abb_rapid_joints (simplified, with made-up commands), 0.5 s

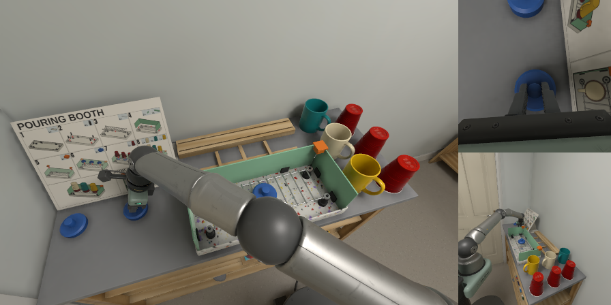R joints 3 65 -20 49 45 55 113, 810 -74 37, 36 26 -90, 59 -81 0, 22. Torso joints 520. Base. Camera 412 101 682, 22 -58 -78, -94 -35 -1
MoveAbsJ [2.9,65.1,-19.8,49.4,45.3,55.3,112.5], v10, fine, tool0;
g_MoveTo 22.4;
Set_torso [520.2];
Set_base [0.0,0.0,0.0];

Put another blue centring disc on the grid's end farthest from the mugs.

MoveAbsJ [2.2,52.5,-20.6,61.4,43.7,57.1,110.3], v200, fine, tool0;
g_MoveTo 18.5;
